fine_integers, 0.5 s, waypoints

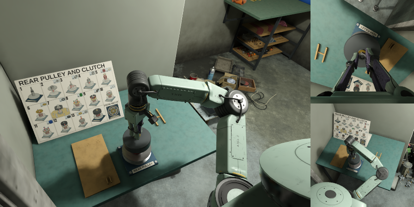R 626 124 1027, -1 0 -100, -44 90 1, 18. Base. Camera 166 337 1699, 60 -37 -71, -46 -88 7
62578,12433,102684,7072,-30520,-109,1850,0,0,0

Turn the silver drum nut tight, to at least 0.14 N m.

62678,12414,102784,-6503,-30668,-25,1084,5,20,1
